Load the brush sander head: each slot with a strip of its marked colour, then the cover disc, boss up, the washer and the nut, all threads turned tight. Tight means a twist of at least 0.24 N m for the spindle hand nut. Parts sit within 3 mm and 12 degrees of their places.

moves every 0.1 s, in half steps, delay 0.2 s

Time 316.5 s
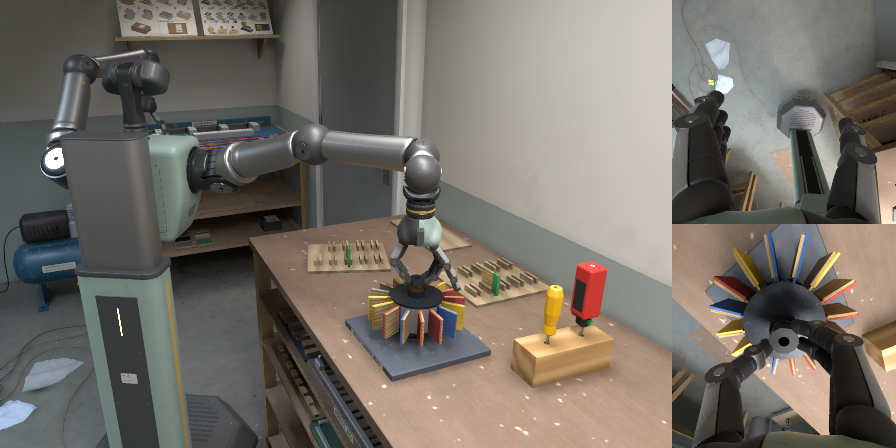C521 R543631514500600500599500490024t500479644i523516645m500521646r477582644e485570571 L317600767500600501599500489126t500576645i523426647m500426647r477426647e296536694

Rt500507498i500497499m500493498
Rt500501500i500499500m500499500
Rt500499500i500501500m500501500
hold
Rt500499500i500501500m500501500
Ri500501500
Rt500496500i500505500m500504500
Rt500491500i500510501m500508500r500510494
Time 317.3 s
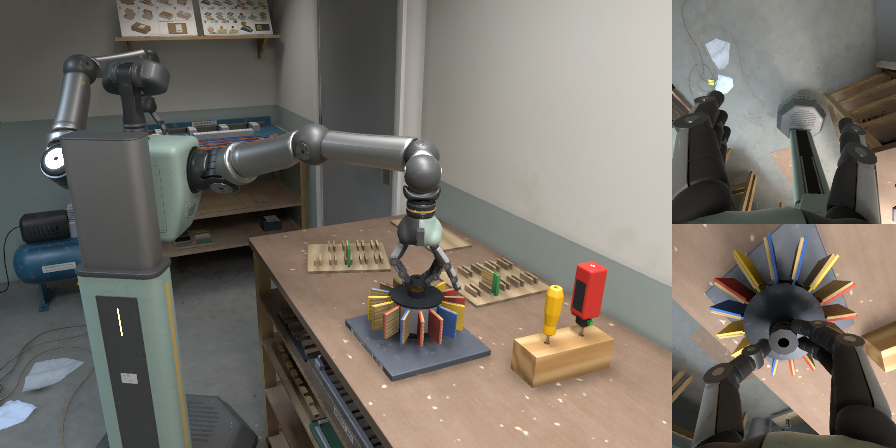C521 R543631514500600500599500490030t500476645i523518645m500523647r477582644e485570571 L317600767500600501599500489126t500576645i523426647m500426647r477426647e296536694

Rt500490500i500510501r500512492
Rt500495500i500508501m500504500r500512492
Rr500510493
Rm500499500r500509492
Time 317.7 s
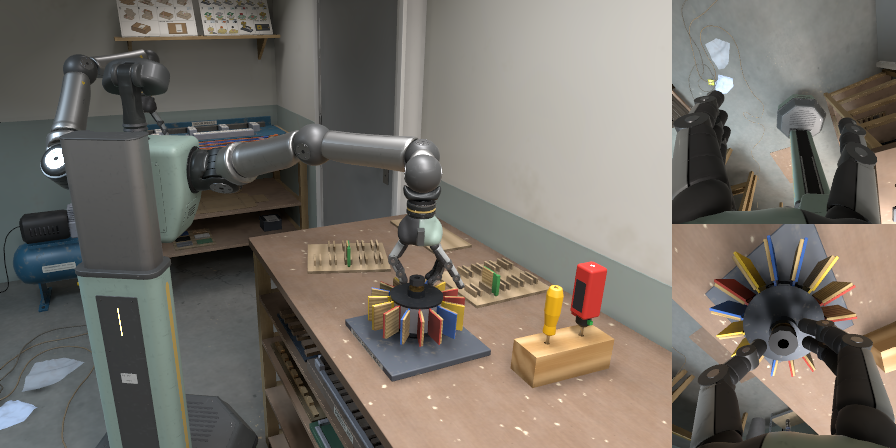C521 R543631514500600500599500490045t500468645i523528646m500530647r477594636e485570571 L317600767500600501599500489126t500576645i523426647m500426647r477426647e296536694

R497498499500490500500r500507494
R497498499499470498500
R500498500499446498500i500501500
R500498500500422500500
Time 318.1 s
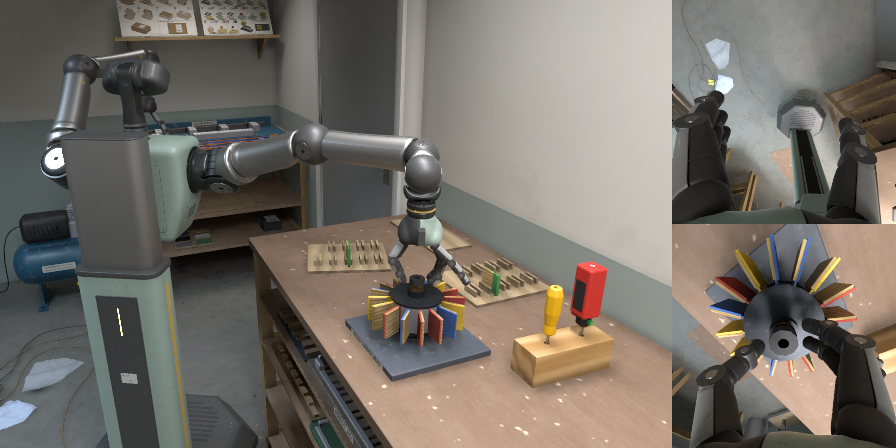C521 R543631514500600500600500499044t500468645i523529646m500530647r477601630e484569571 L317600767500600501599500489126t500576645i523426647m500426647r477426647e296536694

R501500502500408500500r500501499
R501498502501400497500
R501498502501396497500
R499498503501394497500
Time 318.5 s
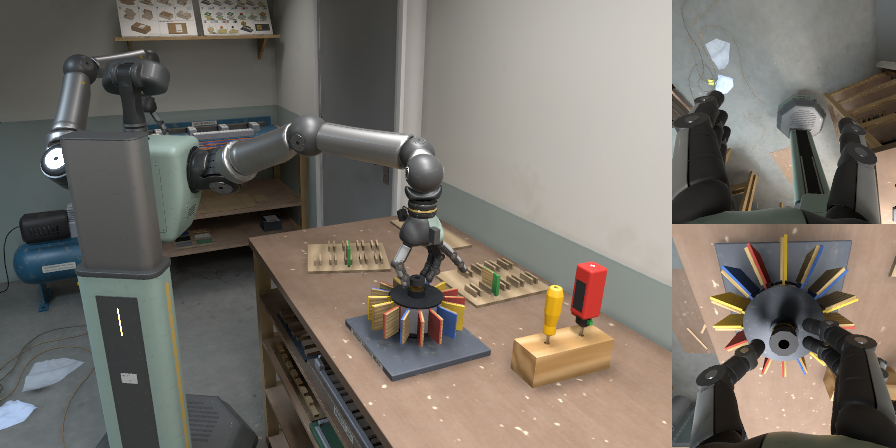C521 R544631515500600500573500568044t500468645i523529646m500530647r477602629e481563570 L317600767500600501599500489126t500576645i523426647m500426647r477426647e296536694

R499498504499394498500
R499498504499396498500
R497498503501394497500
R495498504501394497500
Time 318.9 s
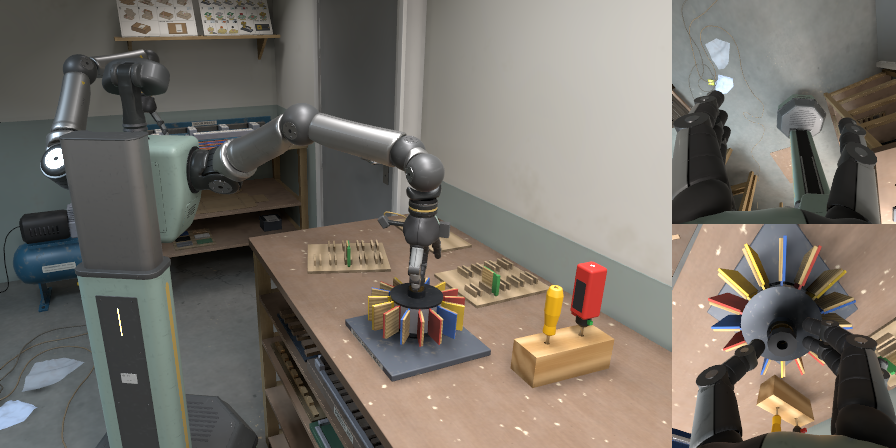C521 R544631516500600500512500599044t500468645i523529646m500530647r477603629e477556571 L317600767500600501599500489126t500576645i523426647m500426647r477426647e296536694

R494498502501394497500
R494498500499394498500
R494498502499396498500
R492498503501396497500
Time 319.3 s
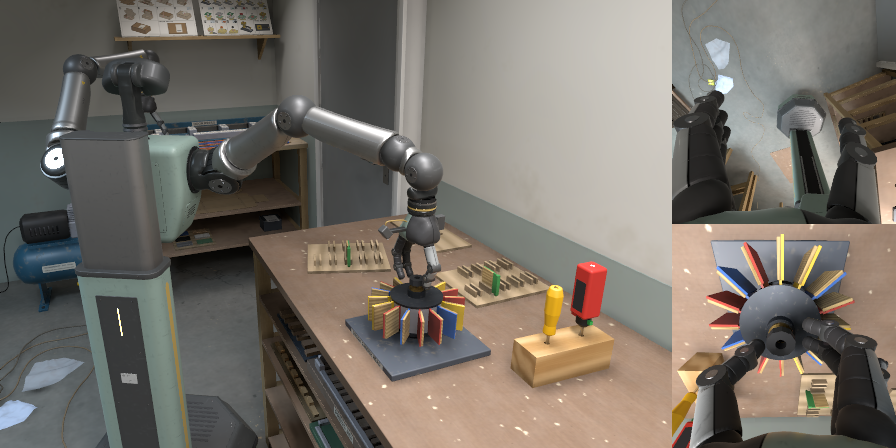C521 R544631517500600499430500572044t500468645i523529646m500530647r477603629e475552572 L317600767500600501599500489126t500576645i523426647m500426647r477426647e296536694

R491498499502396499500
R491498497502396499500
R493500498501396497500
R495500497501400497500
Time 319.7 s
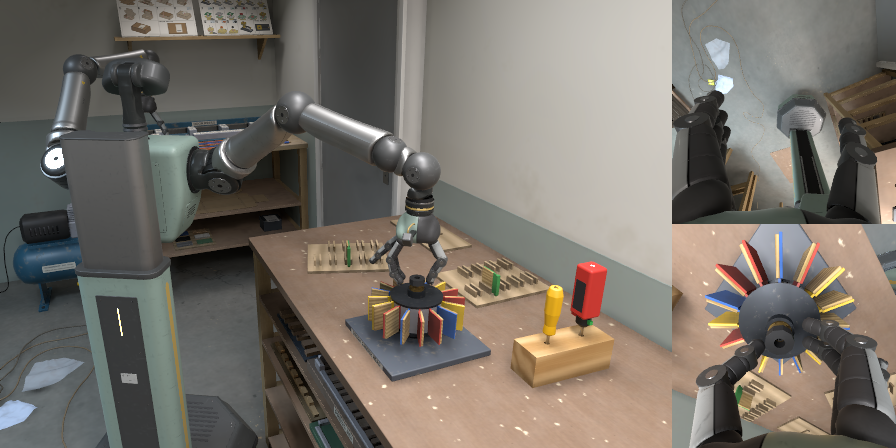C521 R542631517500600500400500501044t500468645i523529646m500530647r477603629e475551573 L317600767500600501599500489126t500576645i523426647m500426647r477426647e296536694

R494498496499412498500
R494498496500428500500
R495498497502452499500
R497498497502480499500
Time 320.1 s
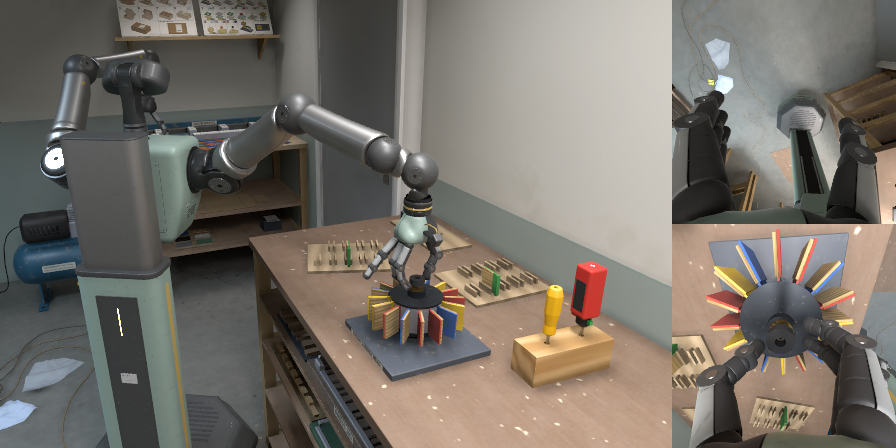C521 R542631517500600500415500448044t500468645i523529646m500530647r477603629e475552573 L317600767500600501599500489126t500576645i523426647m500426647r477426647e296536694

R497498497
hold
hold
Rt500503500i500497500m500496500
Rt500507500i500494500m500493500
